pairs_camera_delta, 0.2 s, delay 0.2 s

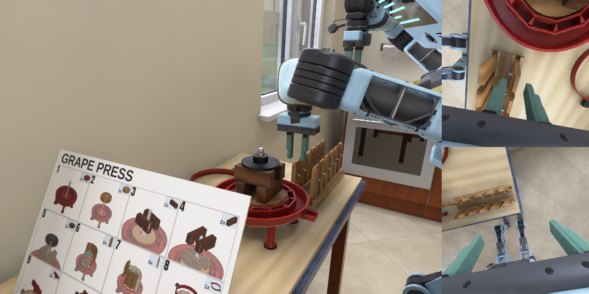R 435 -256 1057, 1 95 31, 57 -26 78, 110. L 223 24 938, 2 95 31, -83 -16 54, 30. Base. Camera 1264, -1 -95 -31

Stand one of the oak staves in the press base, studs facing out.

R: position x=+0 y=+0 z=+0 | L: position x=+2 y=+22 z=+10 rotation rx=+0.0 ry=-0.2 rz=+0.7 | base forward=+0 left=+0 turn_left=+0.0
